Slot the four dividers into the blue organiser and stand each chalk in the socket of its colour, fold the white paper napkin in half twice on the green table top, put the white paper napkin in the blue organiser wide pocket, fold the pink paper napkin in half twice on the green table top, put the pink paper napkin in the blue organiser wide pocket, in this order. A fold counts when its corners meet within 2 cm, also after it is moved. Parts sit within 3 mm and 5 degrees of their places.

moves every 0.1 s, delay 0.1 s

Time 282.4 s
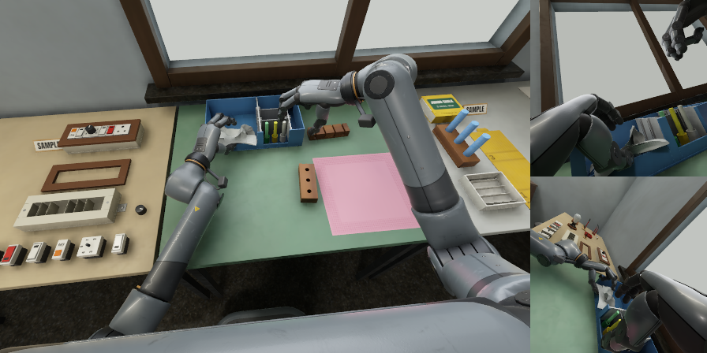C556 R522605362474596512412471538064t517506624i527587625m506587625r487540567e588608278 L477629377546555570506576436047t517486624i526422624m506422624r487460567e439623242

L500498507
L500499506t500496499
Lt500495499
hold
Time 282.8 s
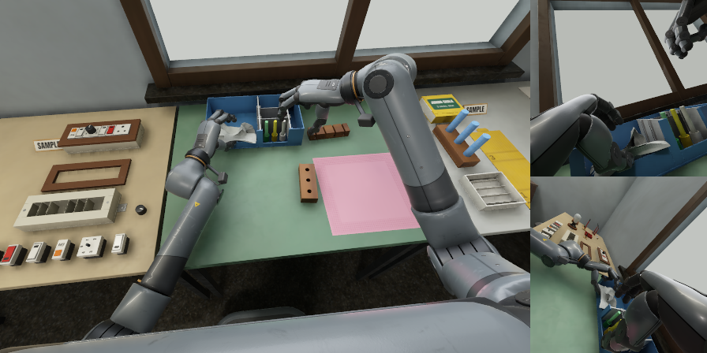C556 R522605362474596512412472538064t517506624i527587625m506587625r487540567e588608279 L477629379546555570506576436049t517487624i526422624m506422624r487460567e439623244

Lt499494499
Lt499494500
L500499501t499493500
hold
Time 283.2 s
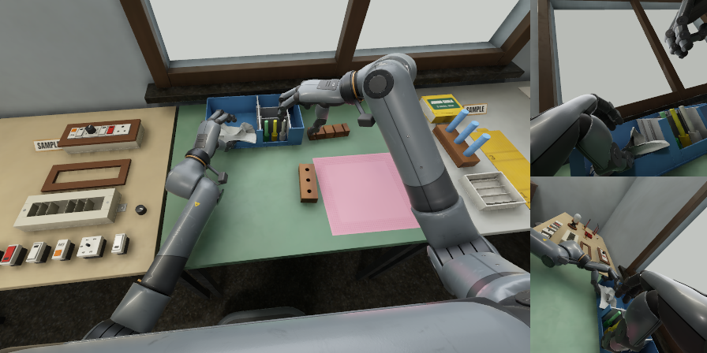C556 R522605362474596512412472538064t517506624i527587625m506587625r487540567e588608279 L477629379546555570506576435048t517487623i526422624m506422624r487460567e439623245

Lt499493499
Lt499492499
hold
hold
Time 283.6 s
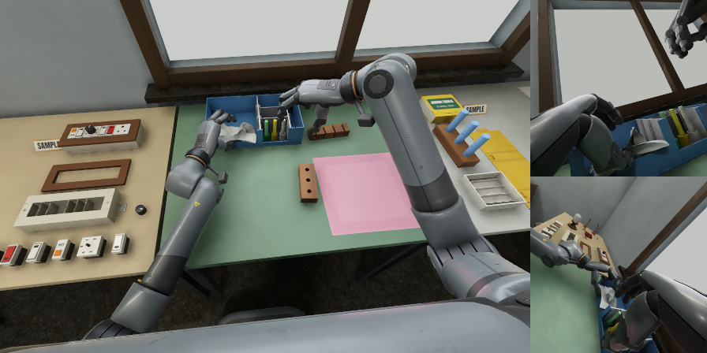C556 R522605362474596512412471538064t517506624i527587625m506587625r487540567e588608279 L477629379546556570506576435047t517486623i526422624m506422624r487460567e439623245

Lt500497500
Lt501503500
Lt501505501
hold
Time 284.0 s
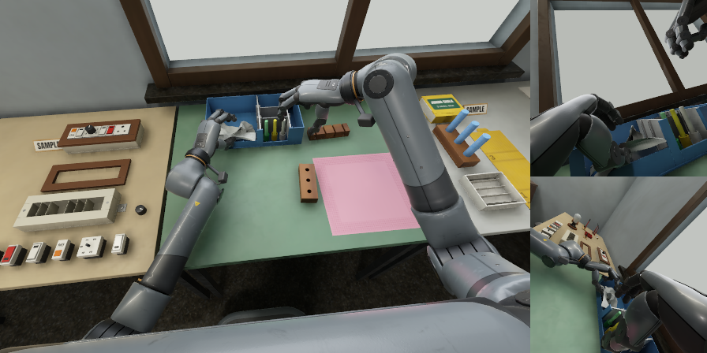C556 R522605362474596512412472538064t517506624i527587625m506587625r487540567e588608279 L477629379545555570506576436042t517481623i526422624m506422624r487460567e439623245

hold
hold
hold
L500498500
L500496501
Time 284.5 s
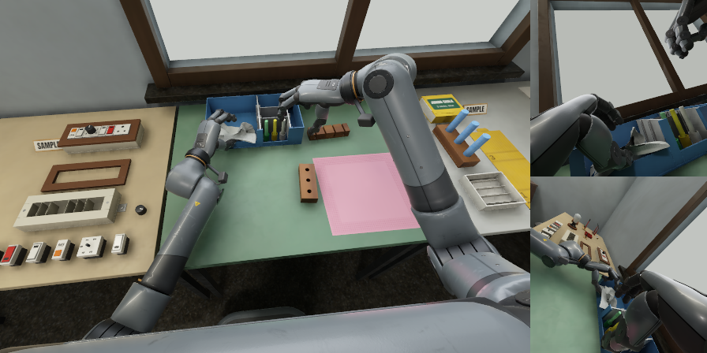C556 R522605362474596512412472538064t517506624i527587625m506587625r487540567e588608279 L477629379545555570506576436045t517484624i526422624m506422624r487460567e439623245

L500495503
L501496506
L501498509
L500500510
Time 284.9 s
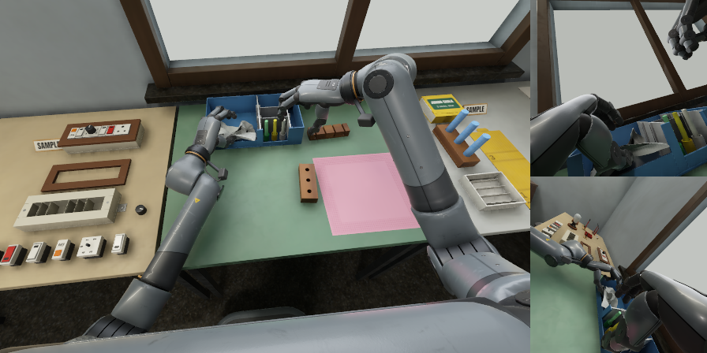C556 R522605362474596512412472538064t517506624i527587625m506587625r487540567e588608279 L477627381546555570506576436046t517484624i526422624m506422624r487460567e439623246

L500500507
hold
hold
L499500500
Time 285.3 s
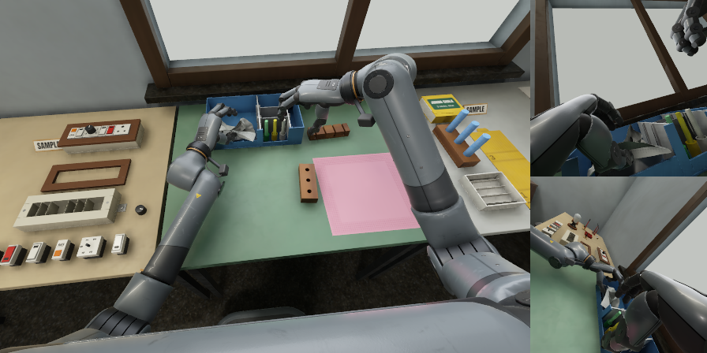C556 R522605362474596512412472538064t517506624i527587625m506587625r487540567e588608279 L477627384546555570506576436045t517484624i526422624m506422624r487460567e440622249

hold
hold
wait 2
L501500496
L501501492
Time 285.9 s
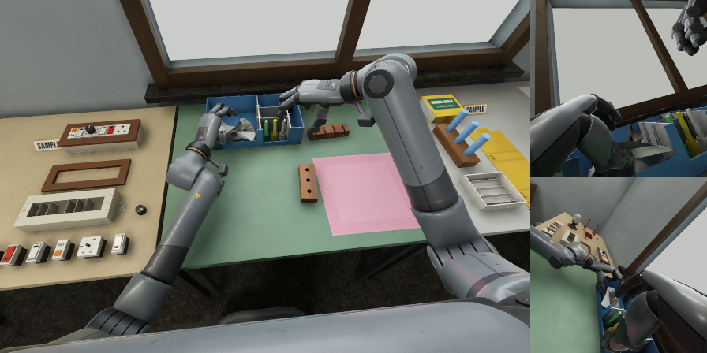C556 R522605362474596512412472538064t517506624i527587625m506587625r487540567e588608279 L477627384545555570506576436045t517484624i526422624m506422624r487460567e439622249

L500502489
L500502487
L500503487
L500505487
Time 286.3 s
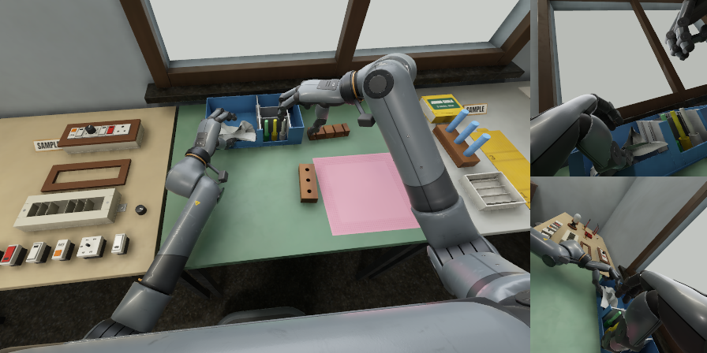C556 R522605362474596512412472538064t517506624i527587625m506587625r487540567e588608279 L477628379545555570506576436045t517484624i526422624m506422624r487460567e440623245

L501508488
L501509490
L501506494
L500502498
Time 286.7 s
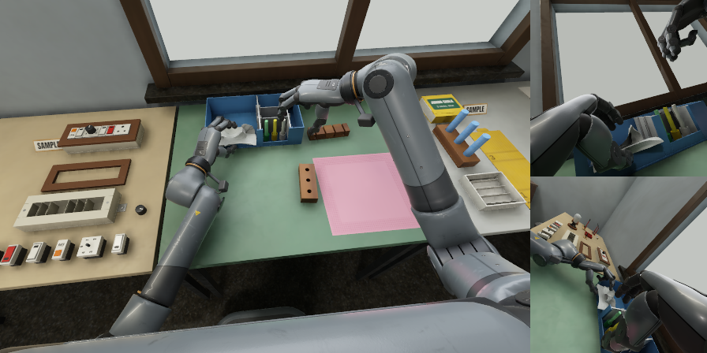C556 R522605362474596512412472538064t517506624i527587625m506587625r487540567e588608279 L477631374545555570506576436045t517484624i526422624m506422624r487460567e440624240

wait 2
L500503500
L500506500
L500507501
L500506502
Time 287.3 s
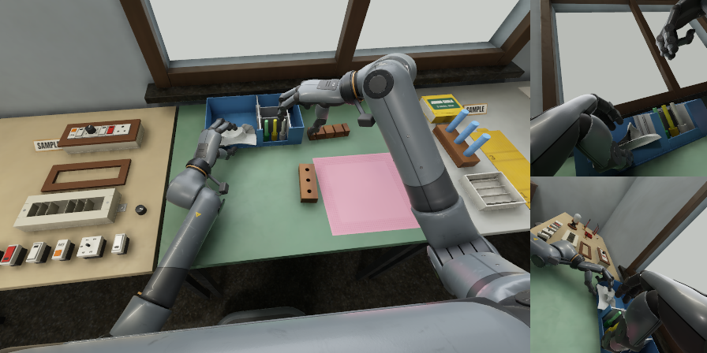C556 R522605362474596512412472538064t517506624i527587625m506587625r487540567e588608279 L477632374546555570506576436045t517484624i526422624m506422624r487460567e440624239

L499504504
L499501506
L500498506
L500498504
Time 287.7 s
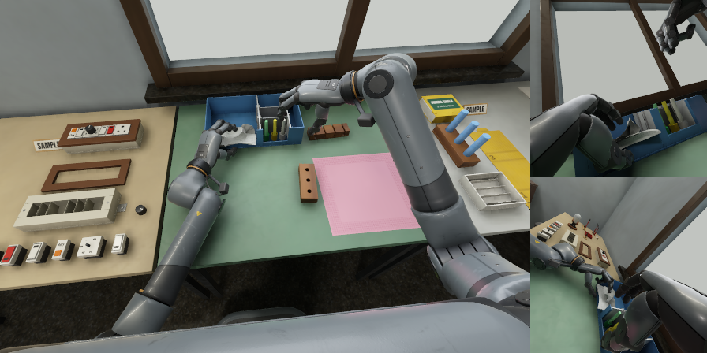C556 R522605362474596512412472538064t517506624i527587625m506587625r487540567e588608279 L477634376546555570506576436045t517484624i526422624m506422624r487460567e441623241

L500499502
hold
hold
L500500500t500496500i500502500m500502500
L500501500t500491500i499508500m500508500
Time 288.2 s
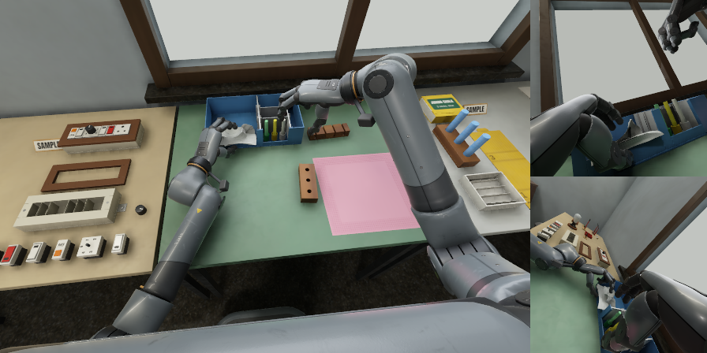C556 R522605362474596512412472538064t517506624i527587625m506587625r487540567e588608279 L477634377545555570506576436045t517484624i526422624m506422624r487460567e441623242

L500501499t500487500i499512500m500512500
L500501498t500488500i499511500m500512500
L500501497t500489500i499512500m500512500
L500502497t500497499i500501500m500501500
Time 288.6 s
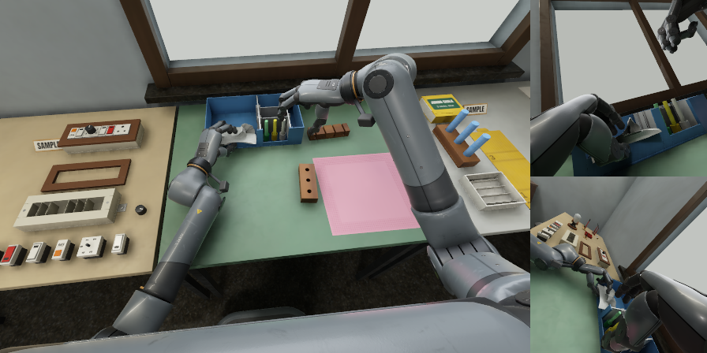C556 R522605362474596512412472538064t517506624i527587625m506587625r487540567e588608279 L477634376546555570506576436021t517472624i525434625m506435624r487460567e441623242

L500502498t501487496i499507498m500506498r500500498
L501501498t500491497r500500497
L500501497t500492498
L500500498t500499500i500501500m500501500r500500497
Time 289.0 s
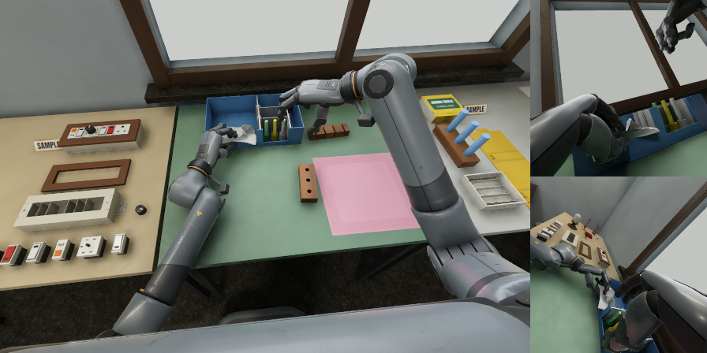C556 R522605362474596512412472538064t517506624i527587625m506587625r487540567e588608279 L477635375545555570506576436004t517462622i525442623m506441623r487460565e441623241

L500500498r500499498
Lt500500501r500499498
L500500498t500498499i500501500m500501500r500499498
Lt500496499i500502500m500502500r500500498
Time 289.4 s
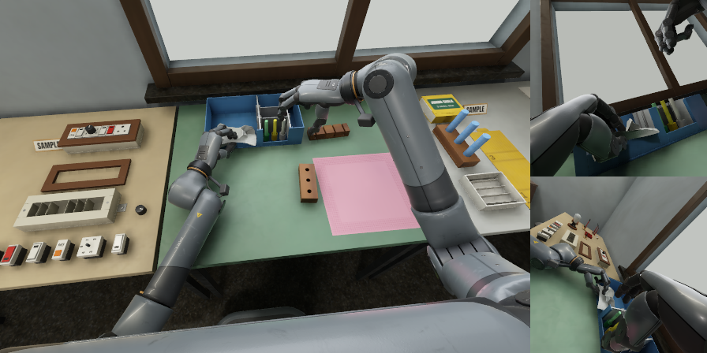C556 R522605362474596512412472538064t517506624i527587625m506587625r487540567e588608279 L477635375546555570506576436003t517461622i525442623m506442623r487459562e441624240

Lt500495499i500503500m500503500r500500497
Lt500495498m500503499
Li500503499r500499498
Lt500496499i500503499m500502499r500499498
Lt500498500i500502500r500499498
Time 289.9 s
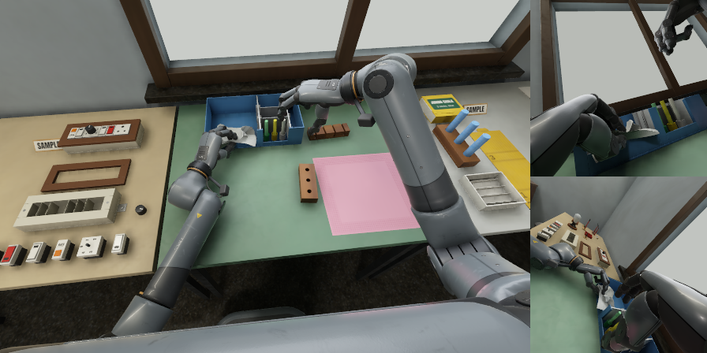C556 R522605362474596512412472538064t517506624i527587625m506587625r487540567e588608279 L477635374546555570506576436000t517459622i524443624m506444623r487458558e441624240

Lm500501500
Lt500498500
Lt500499500
Lm500501500
Lt501500500i500501500r500500502
L500499500t500501500r500501502
Lr500501503
hold
L500498499t500499500
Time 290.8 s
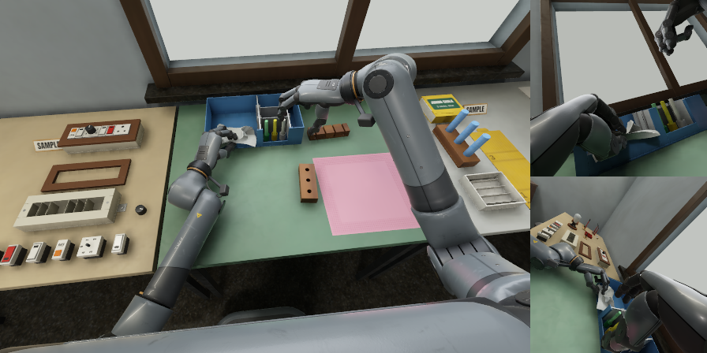C556 R522605362474596512412472538064t517506624i527587625m506587625r487540567e588608279 L477635374546555570506576436001t517461622i524444624m506444624r487458559e441624240

L500497497r500500501
L501496495
L501495493
L501494490
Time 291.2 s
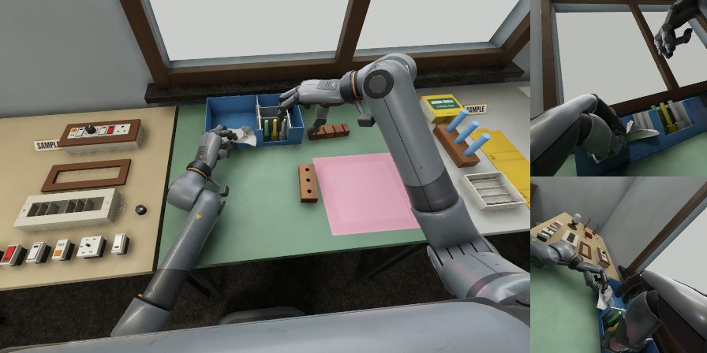C556 R522605362474596512412472538064t517506624i527587625m506587625r487540567e588608279 L477633373546555570506576436000t517461623i524444624m506444624r487459561e441624238

L501494488
L501495488
L501495490
L501496493
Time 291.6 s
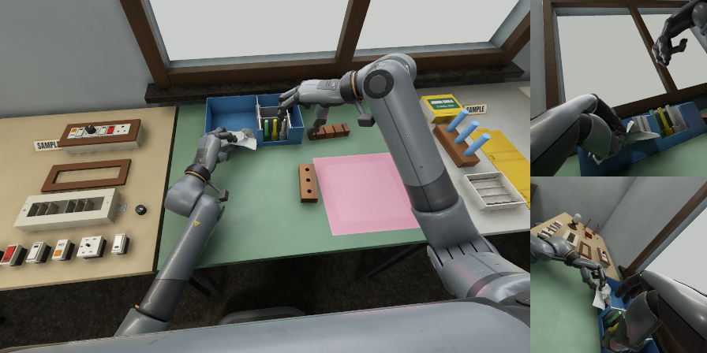C556 R522605362474596512412472538064t517506624i527587625m506587625r487540567e588608279 L478631368545555570506576436000t517461623i524444624m506444624r487459561e441624234

hold
hold
hold
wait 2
L501491498503501500500
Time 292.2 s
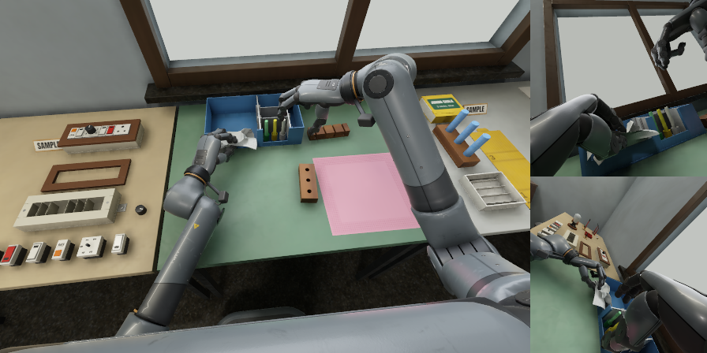C556 R522605362474596512412472538064t517506624i527587625m506587625r487540567e588608279 L478630367546555570506576436000t517461623i524444624m506444624r487459561e441624232

L502481496506501500500
L502474492508501500500
L502472487509501500500
L501476479509502500500
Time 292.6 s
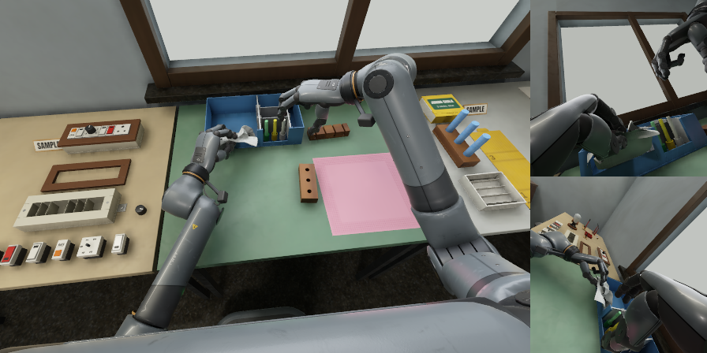C556 R522605362474596512412472538064t517506624i527587625m506587625r487540567e588608279 L479623365546550573505581441000t517461623i524444624m506444623r487459561e440624230

L499483472509503499500
L499489469509503499500
L499492469508503499500
L500494473507502499500
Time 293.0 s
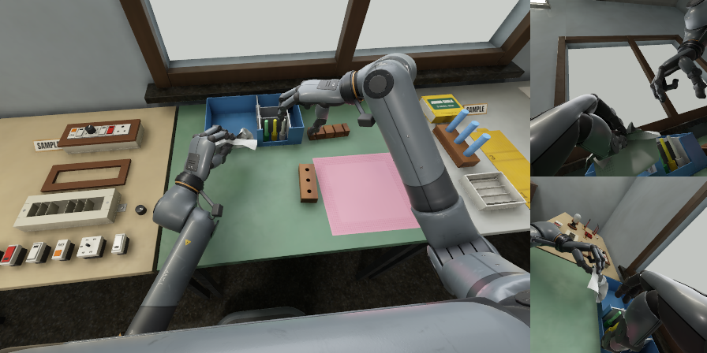C556 R522605362474596512412472538064t517506624i527587625m506587625r487540567e588608279 L479615354549540578504588452000t517461623i524444624m506444623r487459561e438623221

L500495479505502499500t500499500
L500497489503501500500
L499500497
L500500500
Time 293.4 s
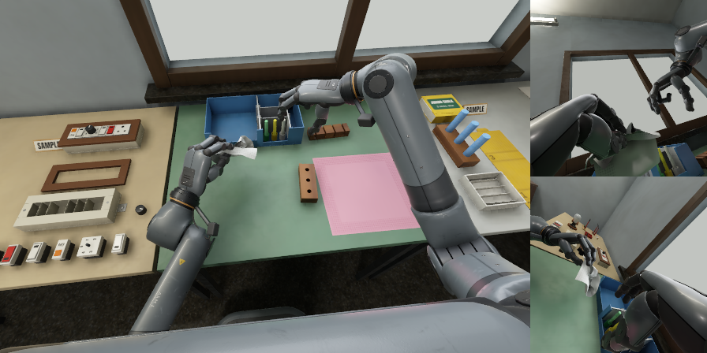C556 R522605362474596512412471538064t517506624i527587625m506587625r487540567e588608279 L479612345551534579504591459000t517460623i524444624m506444624r487459561e436621213

hold
hold
hold
hold
B497500500
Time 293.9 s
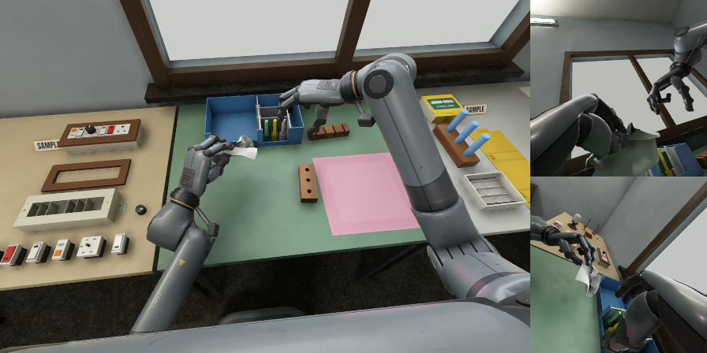C556 R522605362474596512412472538064t517506624i527587625m506587625r487540567e588608279 L479612345551533579504591459000t517460623i524444624m506444624r487459561e436621213

B485500500
B469500500
B456500500
B451500500
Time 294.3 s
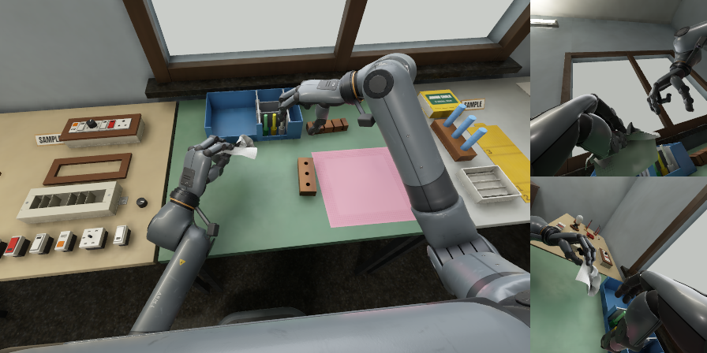C556 R522605362474596511412472538064t517506624i527587625m506587625r487540567e587608279 L479613345551534579504591459000t517460623i524444624m506444624r487459561e436621214

B454500500
B464500501
B480500501
hold
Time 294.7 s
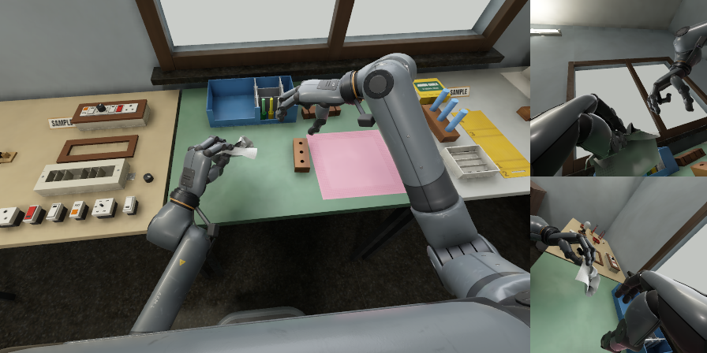C556 R522604363474596512412471538064t517506624i527587625m506587625r487540567e587608281 L479612346551533579504591460000t517460623i524444624m506444624r487459561e436621216

hold
hold
hold
hold
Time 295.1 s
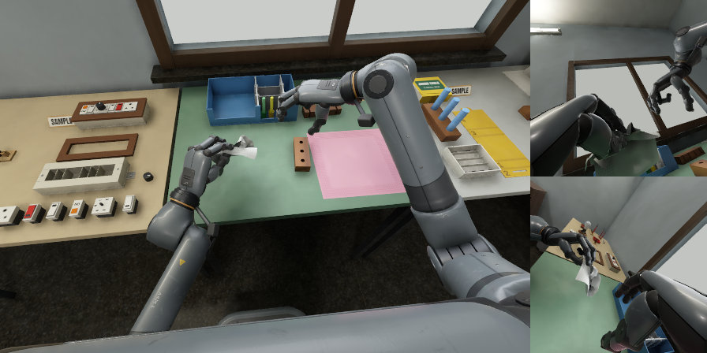C556 R522605362474596511412472538064t517506624i527587625m506587625r487540567e588608278 L479613345551533579504591459000t517460623i524444624m506444624r487459561e436621213

hold
hold
L500501500
L502505493500499500500
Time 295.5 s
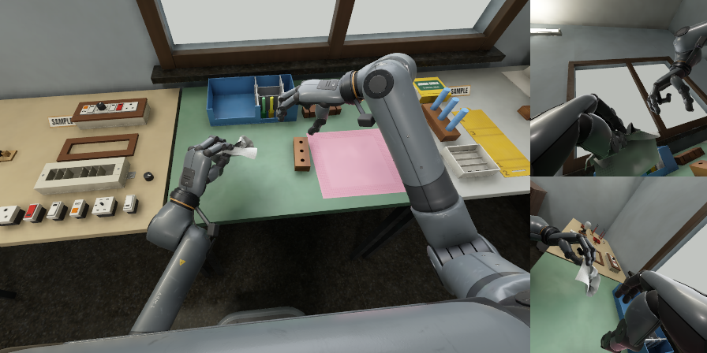C556 R522605362474596512412472538064t517506624i527587625m506587625r487540567e588608278 L479613345551533579504591459000t517460623i524444624m506444624r487459561e436621213

L504509487500497501500
L505512484500496501500
L506513483500496501500
L506514483500497501500
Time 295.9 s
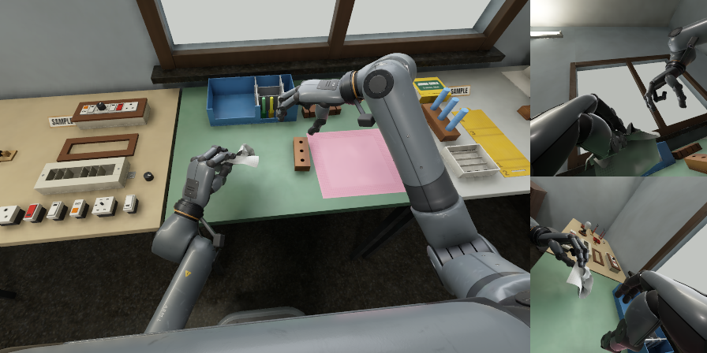C556 R522605362474596512412472538064t517506624i527587625m506587625r487540567e587608279 L480616340547534581504591459000t517460623i524444624m506444624r487459561e441620208

L505513484500497501500
L504513483500497501500
R499500499 L503513482
R495503497 L503513482
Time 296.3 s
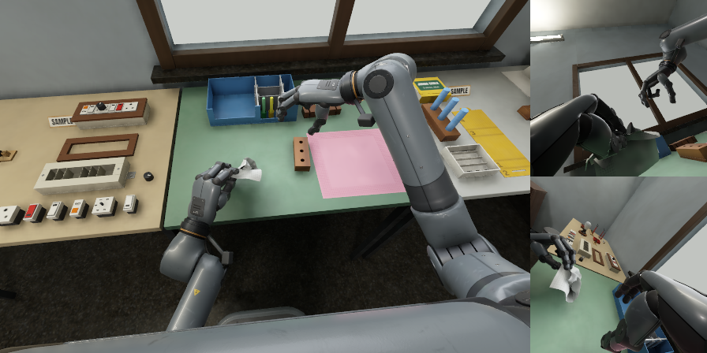C556 R522605362474596512412472538064t517506624i527587625m506587625r487540567e588608279 L482622333543534583505591460000t517460623i524444624m506444624r487459561e448617200

R489506494499501499500 L502512483
R487508493499501498500 L501512483
R487508493499501498500 L502512482
R487508493 L503510481501500500500
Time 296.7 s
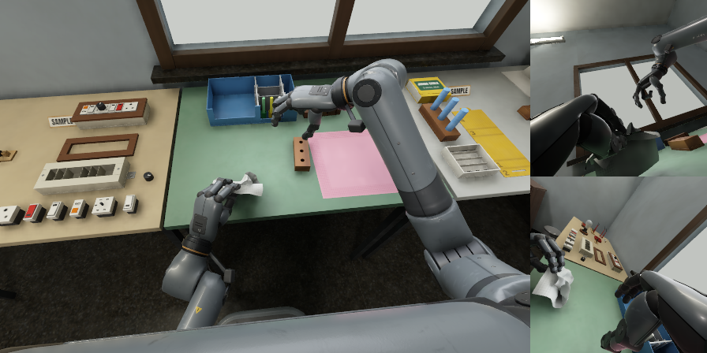C556 R518607360476596511412474539064t517506624i527587625m506587625r487540567e587609278 L483627326543534583505591460000t517460623i524444624m506444624r487459561e449614194

R487508493500501499500 L502509480
R487508493499501498500 L502508480502500500500
R487507493 L502507480503500500500
R487508493500501499500 L502509480503500501500e491494491
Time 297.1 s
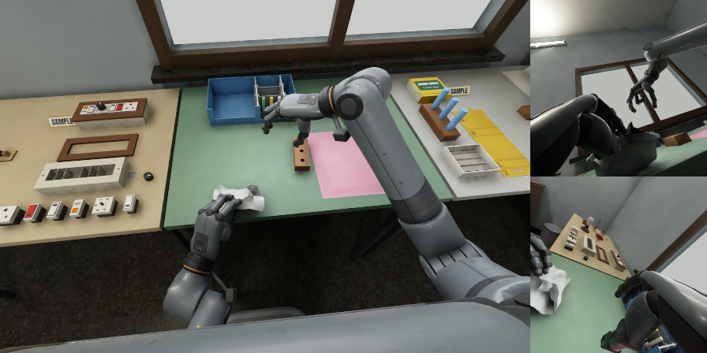C556 R512611357478597510412476541064t517506624i527587625m506587625r487540567e585610277 L484631317543533584505592462000t517460623i524444624m506444624r487459561e449611188

R487508493500501499500 L502511482504500501500e485496495
R487508493499501498500 L502514484506500501500e485500500
R487508493 L501516487507500501500
R487508493499501499500 L501520493508501501500
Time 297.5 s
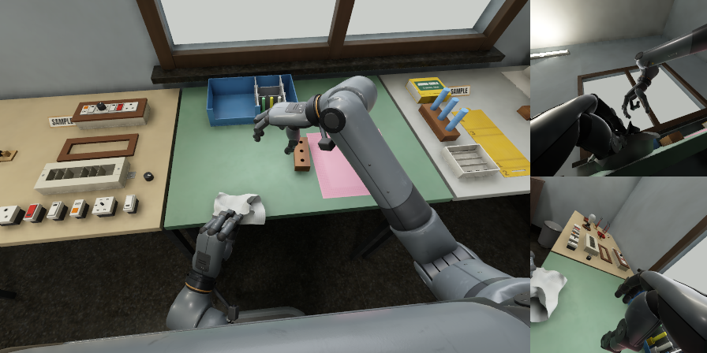C556 R507614354481598509412479542064t517506624i527587625m506587625r487540567e583612275 L485636310542527587504595469000t517460623i524444624m506444624r487459561e445609186

R487508493499501499500 L500521499509501501500e492512519
R487508493 L499517505507500501500e491512521
R488507494500501498500 L499512508504500500500e492510518
R493504496 L499505506502500500500
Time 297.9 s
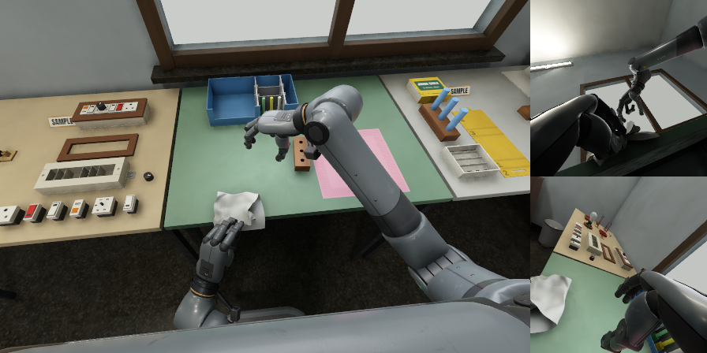C556 R502618351482598509412480543064t517506624i527587625m506587625r487540567e581613274 L485644310542518589503598479000t517460623i524444624m506444624r487459561e442613192

R498501498500500500500 L500501502
hold
hold
L500500500
